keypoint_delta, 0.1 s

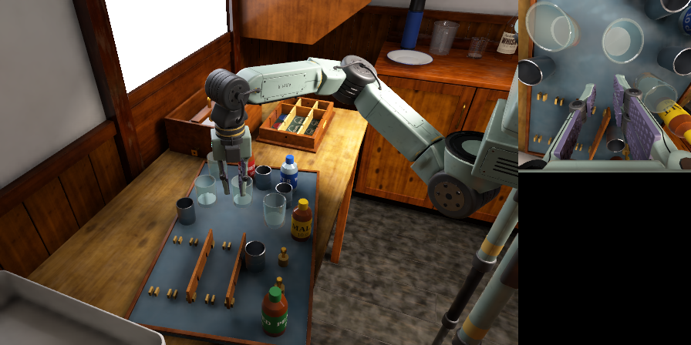R -63 547 688, 1 100 0, 99 -1 15, 24. Base. Camera 665, 0 59 80, 100 1 0

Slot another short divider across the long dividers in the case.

R480510450493499504503500496
